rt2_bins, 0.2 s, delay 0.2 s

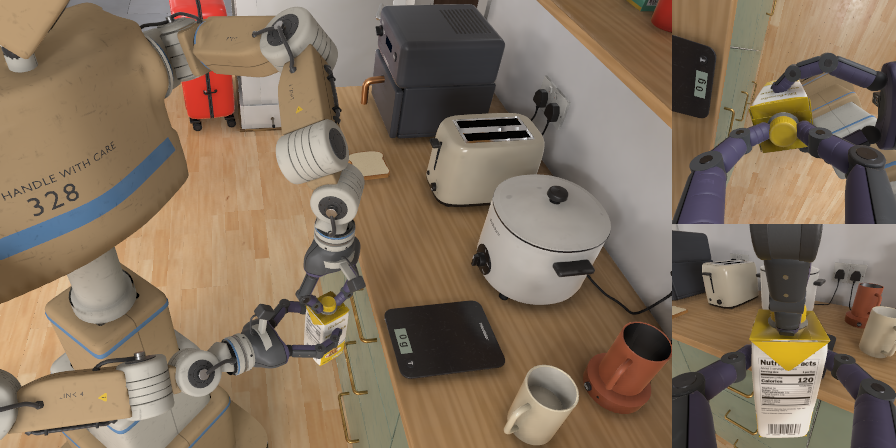R 465 133 194, 34 93 -17, 94 -34 0, 47, tips 0 -30 145, 0 33 147. L 470 138 240, 0 -2 -100, -43 -90 2, 19, tips 0 18 145, 0 -18 146. Camera 786 -351 971, -39 61 -69, 81 58 5

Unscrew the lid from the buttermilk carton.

0 128 128 128 128 128 128 190 128 128 128 128 128 128 128 128 128 128 128 142 247 128 128 128 128 128 128
